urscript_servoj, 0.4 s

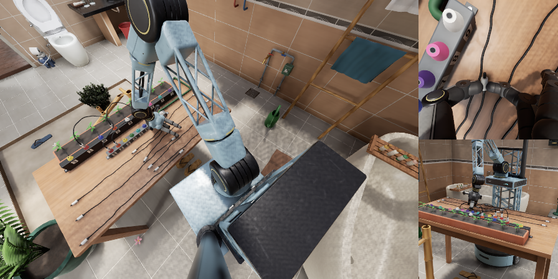R joints 4 42 23 119 -58 35 -152, 622 80 13, 7 -23 -97, -80 -60 9, 4, tips 0 -22 158, 30 113 166, 0 5 161, -30 113 166. Torso joints 496. Base. Camera -7 163 830, 39 -30 -87, -61 -79 0
servoj([0.0720, 0.7325, 0.4017, 2.0737, -1.0094, 0.6134, -2.6551])
rq_move(248)
set_thumb([0.000, -0.022, 0.158])
set_index([0.030, 0.113, 0.166])
set_middle([0.000, 0.005, 0.161])
set_ring([-0.030, 0.113, 0.166])
set_torso([0.496])
set_base([0.000, 0.000, 0.0000])

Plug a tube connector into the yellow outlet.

servoj([0.1055, 0.6799, 0.4465, 2.0764, -0.9486, 0.6608, -2.7176])
rq_move(255)
set_thumb([0.000, 0.004, 0.141])
set_index([0.030, 0.100, 0.174])
set_middle([0.000, -0.032, 0.127])
set_ring([-0.030, 0.100, 0.174])
set_base([0.000, 0.000, 0.0001])
